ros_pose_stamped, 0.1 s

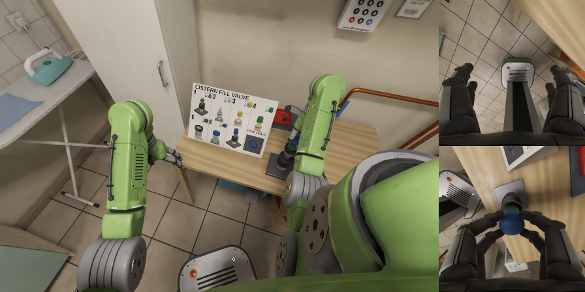R 435 -447 240, 0 0 -100, 60 -80 0, 24, tips 19 -20 145, 18 20 145, -18 21 145, -18 -21 145. L 451 89 266, 0 0 -100, 0 -100 0, 126, tips 18 74 147, 18 -74 147, -18 -74 147, -18 74 147. Base. Camera 102 -22 840, 54 -16 -82, -29 -96 0
right_pose: {position: {x: 0.4354, y: -0.4466, z: 0.2405}, orientation: {x: 0.950, y: 0.313, z: 0.002, w: 0.000}}
right_gripper: {position: 0.0240}
right_thumb: {thumb_x: 0.0192, thumb_y: -0.0201, thumb_z: 0.1450}
right_index: {index_x: 0.0184, index_y: 0.0198, index_z: 0.1450}
right_middle: {middle_x: -0.0184, middle_y: 0.0208, middle_z: 0.1450}
right_ring: {ring_x: -0.0184, ring_y: -0.0211, ring_z: 0.1454}
left_pose: {position: {x: 0.4506, y: 0.0893, z: 0.2663}, orientation: {x: -1.000, y: 0.000, z: 0.001, w: 0.001}}
left_gripper: {position: 0.1261}
left_thumb: {thumb_x: 0.0184, thumb_y: 0.0740, thumb_z: 0.1466}
left_index: {index_x: 0.0184, index_y: -0.0741, index_z: 0.1465}
left_middle: {middle_x: -0.0184, middle_y: -0.0741, middle_z: 0.1465}
left_ring: {ring_x: -0.0184, ring_y: 0.0741, ring_z: 0.1465}
base: {forward: 0.0000, left: 0.0000, turn_left: 0.000}

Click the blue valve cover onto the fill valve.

right_pose: {position: {x: 0.4339, y: -0.4458, z: 0.2325}, orientation: {x: 0.950, y: 0.313, z: 0.002, w: 0.000}}
right_gripper: {position: 0.0093}
right_thumb: {thumb_x: 0.0184, thumb_y: -0.0036, thumb_z: 0.1383}
right_index: {index_x: 0.0184, index_y: -0.0046, index_z: 0.1343}
right_middle: {middle_x: -0.0184, middle_y: -0.0036, middle_z: 0.1351}
right_ring: {ring_x: -0.0184, ring_y: 0.0050, ring_z: 0.1344}
left_pose: {position: {x: 0.4506, y: 0.0891, z: 0.2663}, orientation: {x: -1.000, y: 0.000, z: 0.001, w: 0.001}}
base: {forward: 0.0001, left: 0.0000, turn_left: 0.000}
